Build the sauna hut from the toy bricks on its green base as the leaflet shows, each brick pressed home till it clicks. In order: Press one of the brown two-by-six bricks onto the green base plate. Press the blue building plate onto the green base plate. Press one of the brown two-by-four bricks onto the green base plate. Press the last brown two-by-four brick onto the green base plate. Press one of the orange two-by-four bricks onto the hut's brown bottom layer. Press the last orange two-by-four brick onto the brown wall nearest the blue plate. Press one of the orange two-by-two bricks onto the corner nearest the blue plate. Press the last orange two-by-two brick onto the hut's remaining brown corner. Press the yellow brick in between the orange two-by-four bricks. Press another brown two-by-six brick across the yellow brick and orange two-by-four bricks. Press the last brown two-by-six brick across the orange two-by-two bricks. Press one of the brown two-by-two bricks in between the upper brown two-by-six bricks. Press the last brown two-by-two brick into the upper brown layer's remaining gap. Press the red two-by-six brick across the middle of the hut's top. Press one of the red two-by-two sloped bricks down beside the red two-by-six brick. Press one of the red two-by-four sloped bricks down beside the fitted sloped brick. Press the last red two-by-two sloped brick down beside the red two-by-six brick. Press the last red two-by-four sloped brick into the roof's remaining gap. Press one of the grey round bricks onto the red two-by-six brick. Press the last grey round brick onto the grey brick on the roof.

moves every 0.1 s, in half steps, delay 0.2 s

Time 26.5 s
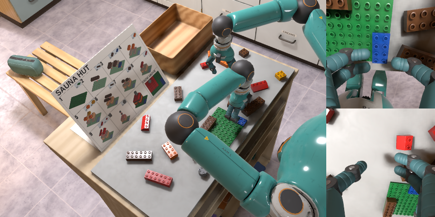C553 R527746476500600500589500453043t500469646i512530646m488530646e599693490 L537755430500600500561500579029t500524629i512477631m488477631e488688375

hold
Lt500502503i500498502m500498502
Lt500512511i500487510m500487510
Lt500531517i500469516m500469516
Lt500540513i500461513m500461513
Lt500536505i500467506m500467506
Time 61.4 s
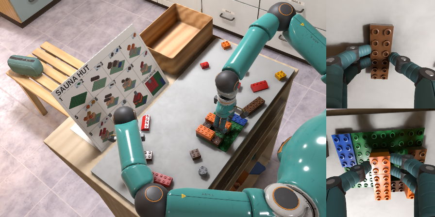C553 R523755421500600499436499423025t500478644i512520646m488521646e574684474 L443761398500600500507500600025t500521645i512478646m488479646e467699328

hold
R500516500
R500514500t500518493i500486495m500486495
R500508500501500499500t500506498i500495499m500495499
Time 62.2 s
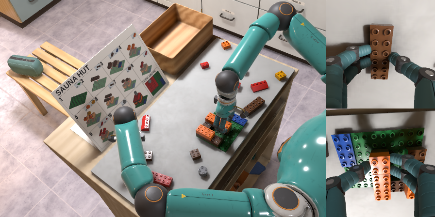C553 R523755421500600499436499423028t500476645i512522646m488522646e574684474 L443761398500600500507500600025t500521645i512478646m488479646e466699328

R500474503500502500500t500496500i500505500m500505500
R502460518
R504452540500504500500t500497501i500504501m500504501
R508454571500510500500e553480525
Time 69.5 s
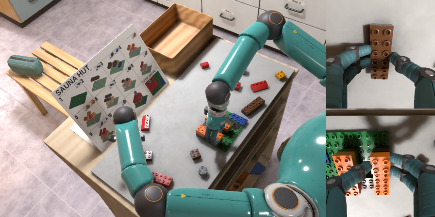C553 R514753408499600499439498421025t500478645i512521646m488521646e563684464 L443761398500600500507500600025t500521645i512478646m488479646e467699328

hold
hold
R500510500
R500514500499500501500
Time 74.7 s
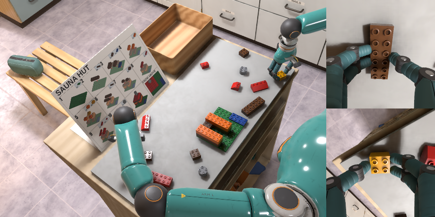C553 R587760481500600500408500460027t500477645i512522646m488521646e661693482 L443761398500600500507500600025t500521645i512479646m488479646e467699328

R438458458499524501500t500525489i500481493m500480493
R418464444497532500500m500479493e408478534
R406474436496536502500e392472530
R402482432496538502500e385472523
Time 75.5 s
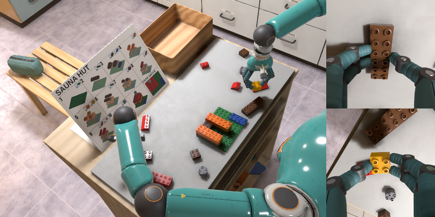C553 R552749457497600496400497506025t500479645i512521646m488521647e621684490 L443761398500600500507500600025t500521645i512479646m488479646e466699328

R400490431494540503500e389482472
R400490431493540502500e391486463
R400490431493538502500e398488456
R403494430494538500500e402492449
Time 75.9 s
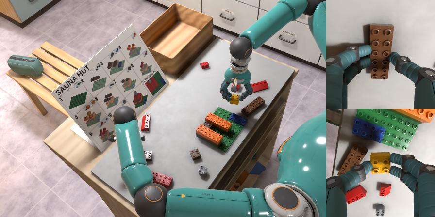C553 R529746441495600493406498535025t500479645i512521646m488521647e595680484 L443761398500600500507500600025t500521645i512479646m488479646e467699328

R406496433494536500500e411496446
R428500448496528502500
R452504466497518503500
R478508485499510501500
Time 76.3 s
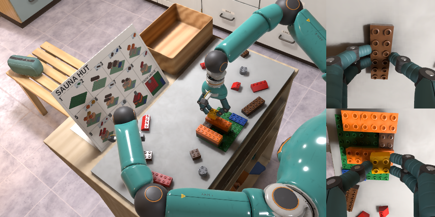C553 R509745427493599490419500558025t500479645i512521646m488521647e575679473 L443761398500600500507500600025t500521645i512479646m488479646e467699328

R494510497
R499508501499500501500
hold
hold
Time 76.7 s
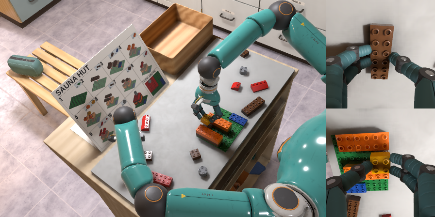C553 R506747425492599489422501562025t500479645i512521646m488521647e572680471 L443761398500600500507500600025t500521645i512479646m488479646e467699328

hold
R500504500500498503500
R501508499500498506500
R503508500
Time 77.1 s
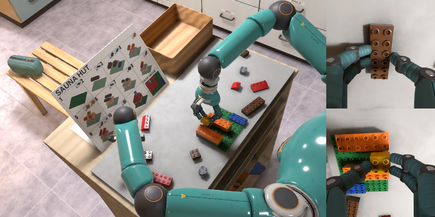C553 R506748425491599489421500561025t500479645i512521646m488521647e573681472 L443761398500600500507500600025t500521645i512479646m488479646e467699328

R501508501
R499506501
hold
hold
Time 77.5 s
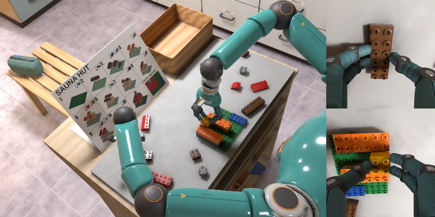C553 R507749425490599489421498561025t500479645i512521646m488521647e573681472 L443761398500600500507500600025t500521645i512479646m488479646e467699328

hold
R501502501503500500500
R501504501504500498500
R499506499510500493500
R496510496515500487500
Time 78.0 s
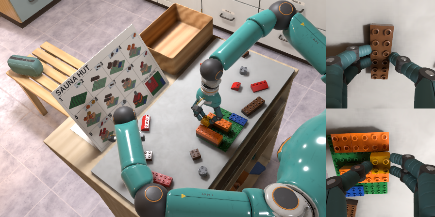C553 R507750426490599491421498561025t500479645i512521646m488521647e573681472 L443761398500600500507500600025t500521645i512479646m488479646e467699328

R497512494512500490500
R498512496508500494500
R499514499506500497500
R499512499
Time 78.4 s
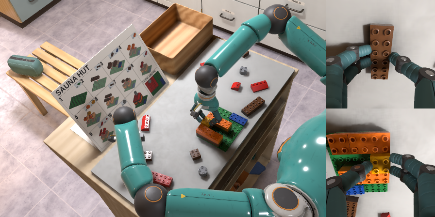C553 R506752425498600499421498561025t500479645i512521646m488521647e567681467 L443761398500600500507500600025t500521645i512479646m488479646e467699328

R500508500
Rt500523490i500480492m500479492
hold
hold
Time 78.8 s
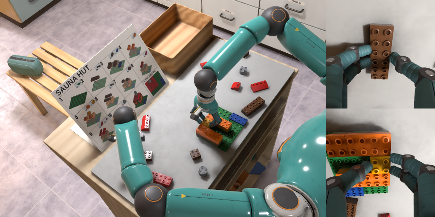C553 R506754425498600501421498561025t500479645i512521646m488521647e566681466 L443761398500600500507500600025t500521645i512479646m488479646e467699328

R500508500
R500514500e499500499
R500518500501500501500
R500520500
hold
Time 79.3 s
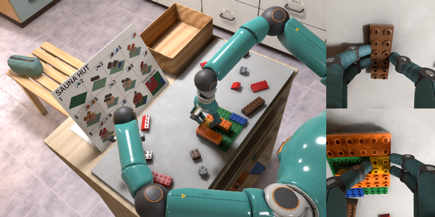C553 R506755425498600501421498561025t500478645i512521646m488521646e566681466 L443761398500600500507500600025t500521645i512479646m488479646e467699328

hold
R500508500t500518494i500485496m500484495 L503490503500498500500
R500500500499498499500t500506499i500495499m500495499 L513478507500494500500
R500498500t500499500i500501500m500501500 L539466517500482500500
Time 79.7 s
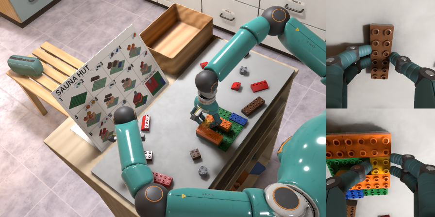C553 R506755425497600501421497561025t500478644i512521646m488521646e566681466 L443761398500600500507500600025t500521645i512479646m488479646e467699328

R500496500499500499500t500498500i500502500m500502500 L567460528500468500500e509468508
R501486501t500497500i500503500m500503500 L592464537500460500500
R506476503500502500500t500497500i500503500m500504500 L606470542500454500500
R527470512500506500500t500496500i500504500m500505500 L610474544500452500500
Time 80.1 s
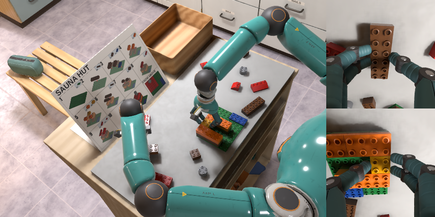C553 R506754425498600500421498561030t500476645i512523646m488523647e567681466 L454754403500600500489500599025t500521645i512479646m488479646e468693330

R554468524500510500500i500504500 L610474544500450500500
R585478539500516500500t500496500i500504500m500504500e575472543 L613478544500450500500e520470552
R605490547500518497500e592476551 L610482544500450500500e524470556
R612496548500520497500 L610486544500450500500e526474563
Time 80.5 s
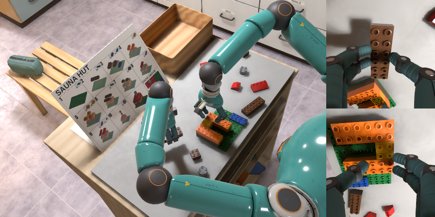C553 R515748429498600500424498565039t500472645i512528646m488528647e578676472 L479748412499600500454500589025t500521645i512479646m488479646e471687340

R610502547500520497500 L603492542501454499500e529476563
R606516545500520497500 L580498532500464497500
R596528541500518497500 L553502520499476499500
R569534529500512497500 L526506511500488500500
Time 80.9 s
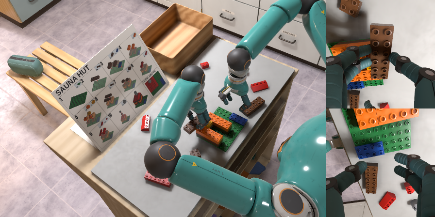C553 R539748439499600500435499576043t500469645i512530646m488530647e601674483 L502746421499600500426500567025t500521645i512479646m488479646e477682353

R543530519500508497500 L506510503
R520518508 L499508499
L499504499501500499500
R500500500500500500500
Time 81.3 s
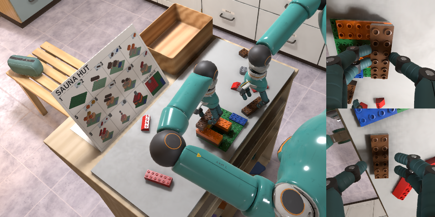C553 R553754445500600500442500582043t500469645i512530646m488530647e611678487 L507747423499600499421500561025t500521645i512479646m488479646e478682356

hold
R500502500
R499516501 L499504501503500497500
R497528500m500499500 L499508501504500496500
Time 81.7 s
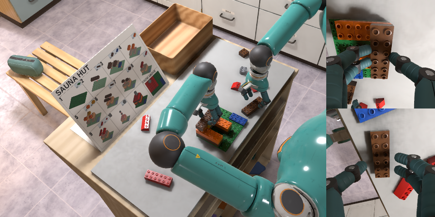C553 R553755445500600500442500582043t500469645i512530646m488530647e611678487 L507747423500600500421500561025t500521645i512479646m488479646e478682355

R497528500t500504499i500497499m500496499 L499510501503500497500
R500524500t500503500i500497500m500496500 L500508500
R501516501t500504501i500496501m500495500 L501508499
R500508500t500503501i500496501m500495500 L500508500
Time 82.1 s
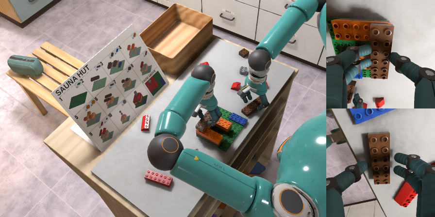C553 R553761445500600500442500582038t500472645i512528646m488527646e609681488 L507749424502600502421500561025t500521645i512479646m488479646e477684354

Rt500504500i500495500m500495500
Rt500505500i500494500m500495500
Rt500505500i500494500m500495500
Rt500499500i500494500m500500499
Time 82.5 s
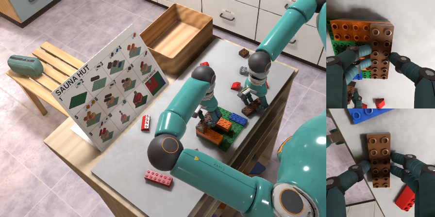C553 R553762445500600500442500582029t500476646i512523647m488522647e608681488 L507750424502600502421500561025t500521645i512479646m488479646e477684354

Rt500509497i500493498m500493498 L500504500
Rt500519492i500487494m500486495 L500512500
Rt500527488i500482492m500481493 L500522500499500499500
Rm500481493 L500530500
Ri500481493 L500536500t500475489i500517495
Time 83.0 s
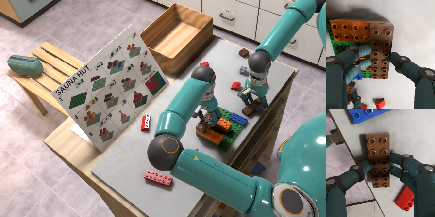C553 R553762445500600500442500582026t500477645i512520646m488521646e608681488 L507750424502600502421500561025t500521645i512479645m488479646e477684354

Rt500524490 L500536500
hold
L500530500
hold
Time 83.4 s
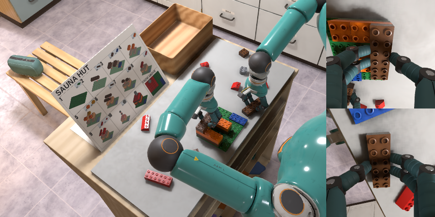C553 R553762445500600500442500582025t500478645i512520646m488521646e608681488 L507751424502600502421500561025t500521644i512478645m488479646e476685354

L500528500t500481493i500513496m500515495
L500514500t500494498i500505499m500506499
L500500500499500501500t500501500i500499500m500500501
R497490500 L500498500t500502500i500499500m500498500
R493478496 L500496500t500503500i500498500m500497500
R478462482500496500500e481476485 L500486500t500504500i500497500m500497500
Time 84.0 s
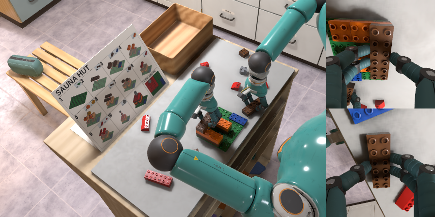C553 R553761445500600500442500582025t500478645i512520646m488521646e609681488 L507751424502600502421500561029t500523644i512477645m488477647e477685354

R462452467500490500500e460468476 L497474497500502500500
R445452451501486499500e434468468 L482468481500512500500t500503500m500497500
R430458440501484499500e415472458 L464468463500522500500t500504501i500497501m500496500
R422470431500480500500e408482452 L440480441499536501500
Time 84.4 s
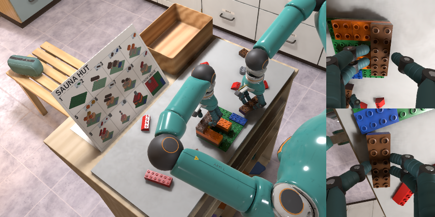C553 R547752440500600500438500579025t500478645i512520646m488521646e600675483 L507747423501600502422500563035t500527644i512474645m488474646e476683352

R420480430500480500500e409490447 L423494424499548501500
R423490430500482500500e411496443 L416504417499554501500i500498500e476514403
R427496434501482501500 L420508422499552501500t500501500i500499500
R443498449501486501500 L439510439499540501500
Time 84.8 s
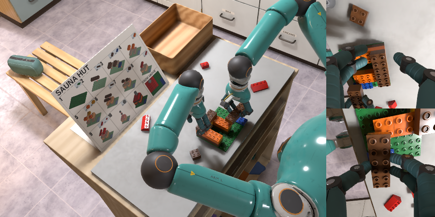C553 R530746425501600501428500569025t500478645i512520646m488521646e580672471 L492743409501600501444500583042t500530645i512472646m488471647e471685334

R464500468500492500500 L461512460499526501500
R483504486499496501500 L482508481499512501500
R496510499 L496504496499504501500
R501508501
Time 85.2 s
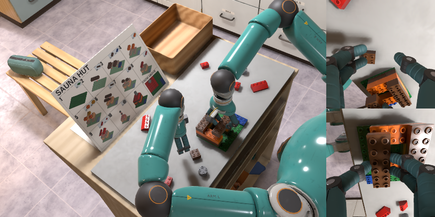C553 R519746415501600502422499562025t500478645i512520646m488521646e570673464 L480745397500600501468499595043t500531645i512471646m488470647e470687323

hold
hold
R500506500503500503500
R501510499504500504500
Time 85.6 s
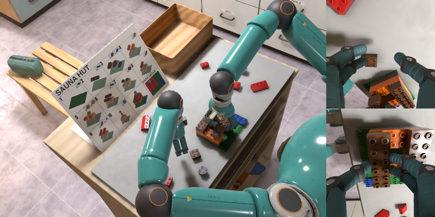C553 R519747415500600502422499562025t500478645i512520646m488521646e570674465 L480746397500600500469500595043t500531645i512471646m488470647e470687323

R501510499
R501508499
R500508500500502500500
R500508500
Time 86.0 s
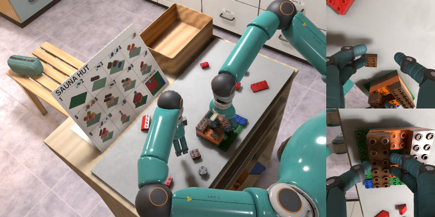C553 R519749415498600504422496562025t500478645i512520646m488521646e570674464 L480746397500600500469500595043t500531645i512471646m488470647e470687323

hold
hold
R500510500 L500500500
R500518500501500501500
R501524501
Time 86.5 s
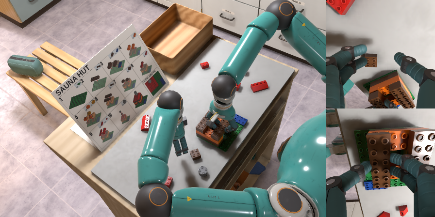C553 R519749415498600504422496563025t500478645i512520646m488521646e569674464 L480746397500600500469500595043t500531645i512471646m488470647e470687323

R501530501
hold
hold
R499512501t500518493i500485495m500485495
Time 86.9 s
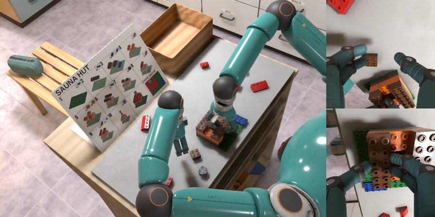C553 R519751415497600504422495563025t500479644i512521646m488521646e569674464 L481745397500600500469500595043t500531645i512471646m488470647e470687323

R499502501498500496500t500506498i500495499m500495499 L500500500
R499500501t500499500i500501500m500501500e498498496 L503500500
R500496500t500498500i500502500m500502500e503492497 L506500500
R501486501t500498500i500503500m500503500 L510500498
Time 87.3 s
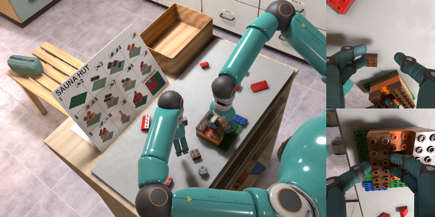C553 R519750415498600504422497563027t500477644i512522646m488522646e569674464 L481746397500600500469500595043t500531645i512471646m488470647e470688323

R502474507500502500500t500497500i500504500m500504500 L511502500
R509468531500516500500t500496500i500505500m500505500 L513504501
R520468560497532500500t500496501i500505500m500505500 L514506500
R532480591496546499500t500496501 L516506498
